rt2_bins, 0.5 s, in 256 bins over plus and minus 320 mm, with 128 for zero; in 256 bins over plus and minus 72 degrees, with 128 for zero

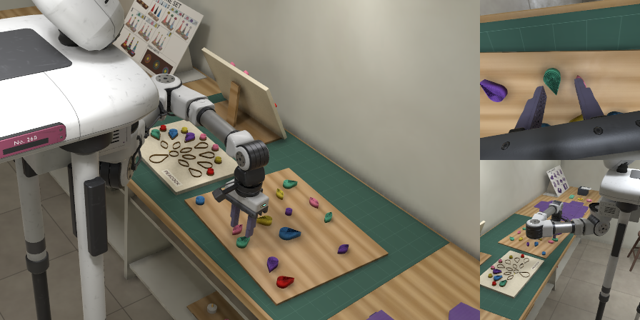R 542 -149 860, 1 0 -100, -11 99 0, 42. Base. Camera -296 -977 1843, 58 60 -55, 77 -63 11

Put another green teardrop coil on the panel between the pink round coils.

0 127 124 125 128 128 127 158 128 128 128
